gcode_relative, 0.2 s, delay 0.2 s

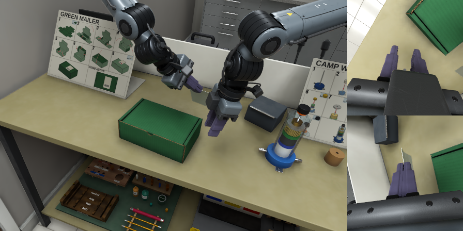R 355 -1 199, -39 64 -66, 74 -22 -64, 0. L 488 69 159, -4 -17 -98, -92 -37 10, 28. Base. Camera 1032 44 599, -78 -13 -61, -23 97 8

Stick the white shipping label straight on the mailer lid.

T1 G91 G1 X16.9 Y-32.0 Z0.0 A-0.4 B-0.6 C1.4 S0.3
